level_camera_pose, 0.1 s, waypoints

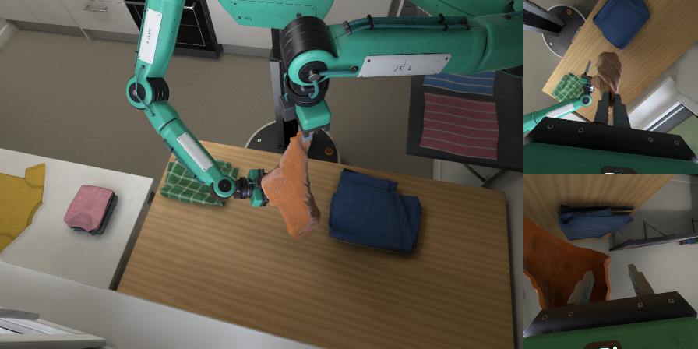R -14 991 429, 93 34 13, -14 0 99, 60. L 34 563 360, 1 100 -1, 28 -1 -96, 8. Base. Camera 1984, -9 90 43, 100 9 0
R497748357593534513486500599060 L508641340501600499528499404008 B500500500

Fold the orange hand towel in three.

R497748357593534513486500599000 L508641340501600499528499404009
